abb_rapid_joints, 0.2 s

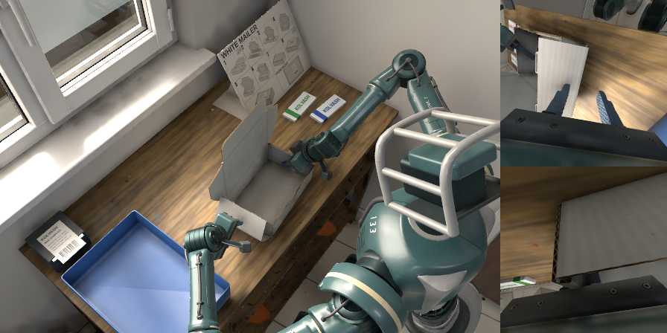R joints 109 37 -125 122 -128 59 -87, 481 -130 28, 57 6 -82, -12 99 -1, 10. L joints 73 68 -73 113 109 -63 48, 427 185 78, 9 -61 -79, -11 78 -62, 51. Torso joints 267. Base. Camera 16 599 1185, 38 -45 -81, -76 -65 0
T_ROB_R: MoveAbsJ [109.1,36.9,-124.8,121.8,-128.3,58.6,-87.0], vmax, fine, tool0;
T_ROB_R: g_MoveTo 9.8;
T_ROB_L: MoveAbsJ [72.6,67.6,-73.4,113.3,108.7,-63.2,47.5], vmax, fine, tool0;
T_ROB_L: g_MoveTo 50.5;
Set_torso [267.5];
Set_base [0.0,0.0,0.0];

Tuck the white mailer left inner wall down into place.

T_ROB_R: MoveAbsJ [108.2,36.7,-125.2,122.0,-131.0,59.4,-85.2], vmax, fine, tool0;
T_ROB_R: g_MoveTo 9.1;
T_ROB_L: MoveAbsJ [70.4,65.6,-72.6,113.3,109.9,-58.3,47.2], vmax, fine, tool0;
Set_base [-0.1,0.1,0.0];
